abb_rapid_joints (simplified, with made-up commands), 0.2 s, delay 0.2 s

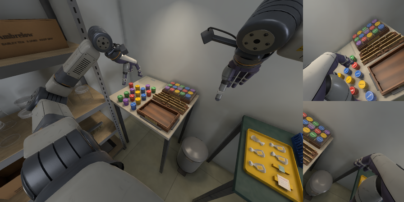R joints 117 12 -85 94 -99 93 -99, 518 52 335, 0 0 -100, 100 0 0, 96, tips 15 -12 123, 21 106 124, 4 106 125, -13 107 122, -28 104 102. L joints 0 81 37 116 84 -92 23, 429 449 283, 1 -4 -100, -100 -2 -1, 96, tips 15 12 123, 23 -106 124, 6 -106 125, -10 -40 67, -21 -39 60. Torso joints 642. Base. Camera 115 54 543, 58 49 -65, 64 -77 0
T_ROB_R: MoveAbsJ [117.2,12.0,-85.4,94.1,-99.4,93.2,-98.5], v10, fine, tool0;
T_ROB_R: g_MoveTo 96.0;
T_ROB_R: Set_thumb [14.9,-12.0,123.1];
T_ROB_R: Set_index [21.1,105.6,124.2];
T_ROB_R: Set_middle [3.9,106.3,125.3];
T_ROB_R: Set_ring [-12.6,106.7,121.6];
T_ROB_R: Set_little [-28.2,104.3,102.2];
T_ROB_L: MoveAbsJ [-0.1,80.8,37.1,116.2,84.0,-92.1,22.9], v10, fine, tool0;
T_ROB_L: g_MoveTo 96.0;
T_ROB_L: Set_thumb [15.1,12.3,123.0];
T_ROB_L: Set_index [23.2,-105.5,124.3];
T_ROB_L: Set_middle [5.9,-106.1,125.3];
T_ROB_L: Set_ring [-9.9,-39.9,66.5];
T_ROB_L: Set_little [-21.0,-39.1,60.0];
Set_torso [642.4];
Set_base [0.0,0.0,0.0];

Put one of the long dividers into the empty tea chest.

T_ROB_R: MoveAbsJ [117.2,12.0,-85.4,94.1,-99.4,93.1,-98.5], v10, fine, tool0;
T_ROB_L: MoveAbsJ [11.8,78.2,20.3,113.3,80.6,-87.5,25.3], v400, fine, tool0;
T_ROB_L: Set_thumb [15.0,12.0,123.1];
T_ROB_L: Set_index [22.6,-105.6,124.3];
T_ROB_L: Set_middle [5.5,-106.2,125.3];
T_ROB_L: Set_ring [-9.9,-40.2,66.3];
T_ROB_L: Set_little [-21.4,-39.2,60.2];
